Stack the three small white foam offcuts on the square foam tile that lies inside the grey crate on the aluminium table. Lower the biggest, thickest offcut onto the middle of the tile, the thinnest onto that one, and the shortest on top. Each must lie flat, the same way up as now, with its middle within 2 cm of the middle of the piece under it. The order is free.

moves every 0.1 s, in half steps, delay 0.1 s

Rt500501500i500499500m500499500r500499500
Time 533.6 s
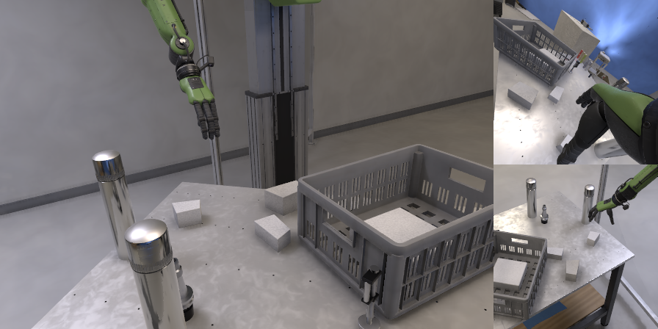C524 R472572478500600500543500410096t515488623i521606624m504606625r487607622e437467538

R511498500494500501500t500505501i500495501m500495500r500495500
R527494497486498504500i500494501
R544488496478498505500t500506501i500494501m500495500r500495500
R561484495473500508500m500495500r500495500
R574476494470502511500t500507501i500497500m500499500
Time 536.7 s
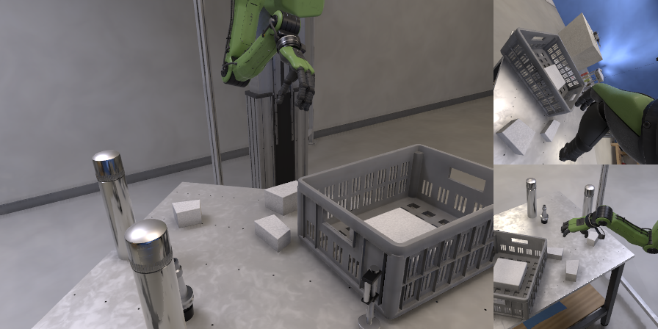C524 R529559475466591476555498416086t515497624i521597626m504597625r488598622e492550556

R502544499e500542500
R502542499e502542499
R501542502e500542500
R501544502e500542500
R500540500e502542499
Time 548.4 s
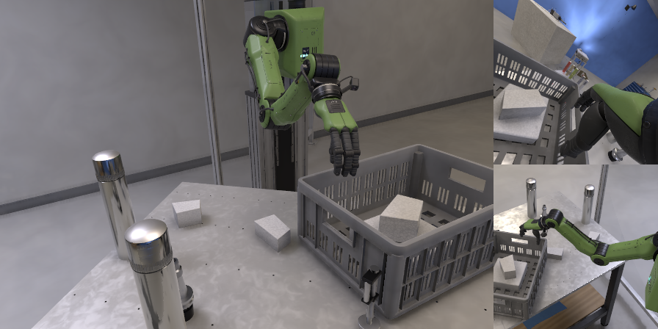C524 R547580424498599487510487401077t515501625i521593626m504593626r487594622e520575509

R432506525505534491500
R434514524502536490500
R438526523502536490500
R440534522502534490500
R443542520500534491500
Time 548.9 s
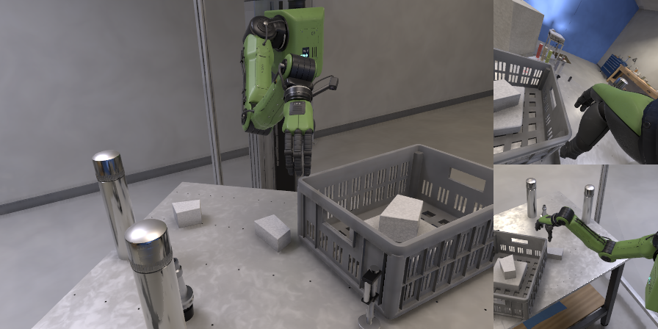C524 R529582430504599490475491404079t515500625i521594625m504594625r487594622e506579513

R447550519500534489500
R452558519499534487500
R455562517497532488500
R461564515496532486500
R468564512495532483500
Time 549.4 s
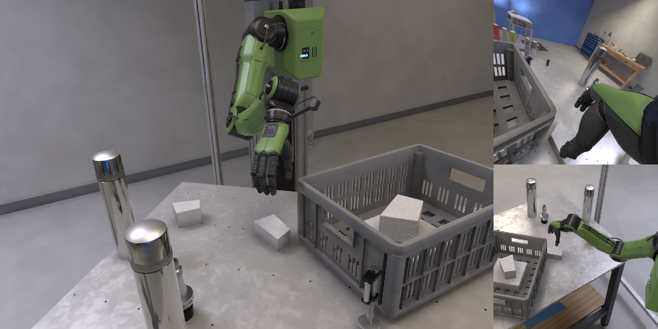C524 R516597435511598486445495417079t515500625i521594625m504594625r487594622e493585522

R475558509493526484500
R482548508494522485500
R489534505494518487500
R493526503495514489500
R496516502
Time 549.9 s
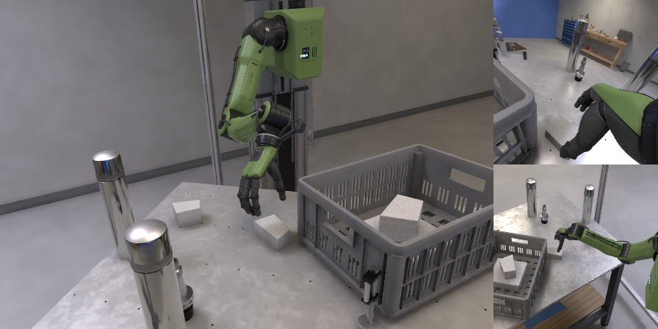C524 R510611437521595477426500432079t515500625i521594625m504594625r487594622e487589529

R499506503499502498500
hold
hold
R502502499i500499500m500499500
R505520496499500498500t500501500r500498500
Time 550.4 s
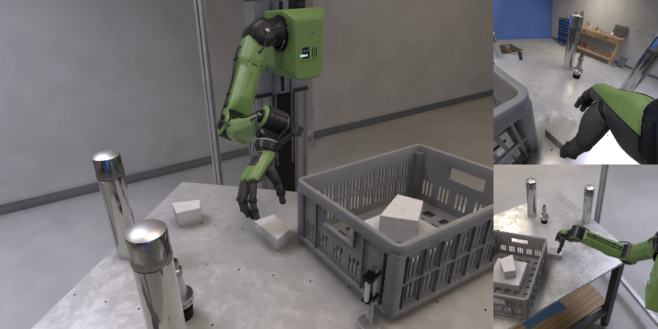C524 R510613438523594475424501435079t515500625i521594625m504594625r487594622e486589531

R506540493498498495500t500506501i500496501m500498500
R508548492497498493500t500501500i500499500m500499500
R508544492497498493500t500504500i500497500m500499500
R507536495498498495500t500507500i500496500m500498500
R505526496498500496500t500503500i500496500m500495500r500495500
